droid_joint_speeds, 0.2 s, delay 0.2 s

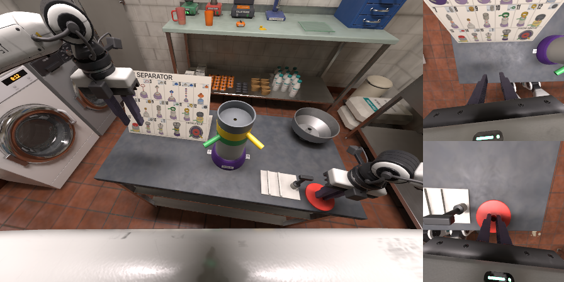R joints 71 91 -106 120 -109 60 -129, 285 -423 30, 0 0 -100, -28 -96 0, 15. L joints 94 51 -85 101 -87 97 -132, 468 256 249, 1 0 -100, -3 -100 0, 35. Torso joints 349. Base. Camera 143 0 588, 58 0 -81, 0 -100 0

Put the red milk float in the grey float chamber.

[0.48, 0.19, 0.35, 0.31, 0.44, 0.73, -0.04, 0.92, 0.03, -0.01, -0.02, -0.01, 0.02, 0.01, 0.00, 0.72, -0.009, 0.000, 0.000, 0.00]
